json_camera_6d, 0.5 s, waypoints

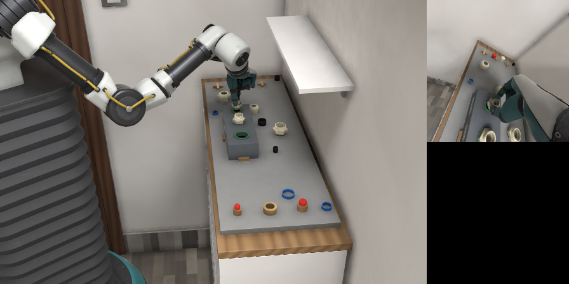R 70 -128 1472, 3 84 54, 25 -53 81, 6, tips 16 32 124, 16 62 125, 7 45 63, -10 43 56, -22 42 51. Base. Camera 796, -3 -84 -54
{"arm": {"position": [0.070, -0.128, 1.472], "rotation": [-0.968, -0.108, 0.226, 0.248, -0.534, 0.808], "gripper": 0.006, "thumb": [0.016, 0.032, 0.124], "index": [0.016, 0.062, 0.125], "middle": [0.007, 0.045, 0.063], "ring": [-0.010, 0.043, 0.056], "little": [-0.022, 0.042, 0.051]}, "base": [0.000, 0.000, 0.000]}

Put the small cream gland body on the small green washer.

{"arm": {"position": [0.069, -0.125, 1.474], "rotation": [-0.967, -0.109, 0.229, 0.251, -0.535, 0.807], "gripper": 0.000, "thumb": [0.017, 0.043, 0.121], "index": [0.018, 0.051, 0.122], "middle": [0.007, 0.045, 0.063], "ring": [-0.011, 0.042, 0.056], "little": [-0.021, 0.041, 0.052]}, "base": [0.000, 0.000, 0.000]}
